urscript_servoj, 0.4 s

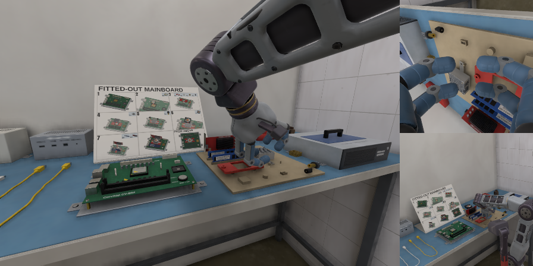R joints -8 -20 118 -43 78 -75, 606 -124 82, 19 -65 -74, 6 76 -65, 23, tips 18 -19 130, 18 19 131, -18 19 131, -18 -19 130. Torso joints 39. Base. Head -19 12. Camera 305 160 214, 92 -32 -21, -32 -95 0
servoj([-0.1387, -0.3404, 2.0539, -0.7469, 1.3660, -1.3068])
rq_move(209)
set_thumb([0.018, -0.019, 0.130])
set_index([0.018, 0.019, 0.131])
set_middle([-0.018, 0.019, 0.131])
set_ring([-0.018, -0.019, 0.130])
set_torso([0.039])
set_base([0.000, 0.000, 0.0000])
set_head([-0.3293, 0.2167])

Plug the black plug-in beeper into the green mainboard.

servoj([-0.0846, -0.3088, 2.0956, -0.9313, 1.3881, -1.8359])
set_index([0.018, 0.020, 0.131])
set_ring([-0.018, -0.018, 0.130])
set_base([0.000, 0.000, 0.0001])
set_head([-0.3294, 0.2178])
